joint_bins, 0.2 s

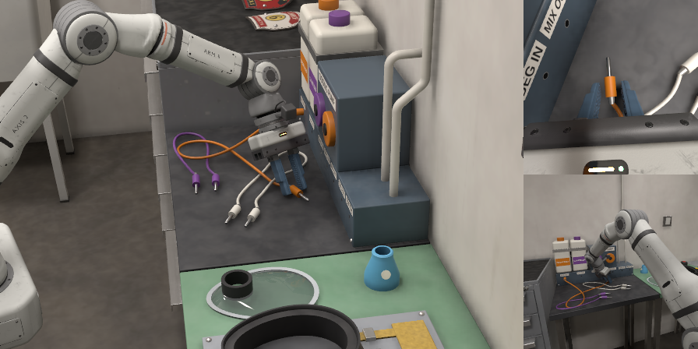R joints 0 41 82 -36 59 102, 696 -118 816, 6 -51 -86, -99 -13 1, 28. Torso joints 324. Base. Camera 9 -1464 1677, 37 80 -48, 90 -44 -4

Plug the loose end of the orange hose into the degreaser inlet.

128 128 128 128 128 128 66 128 128 128 128
